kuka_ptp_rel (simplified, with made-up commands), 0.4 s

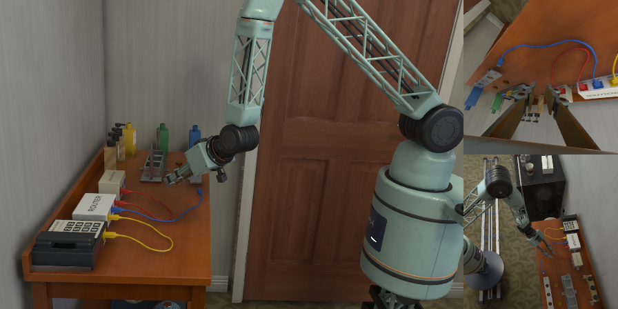R joints -5 47 130 52 -49 -1, 790 -132 99, 55 -55 -63, 72 70 2, 28. Torso joints 143. Camera 716 1161 652, -8 -94 -33, -100 6 8

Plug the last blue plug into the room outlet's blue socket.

PTP_REL {A1 -0.07, A2 2.15, A3 -2.86, A4 22.20, A5 -1.45, A6 -1.67}
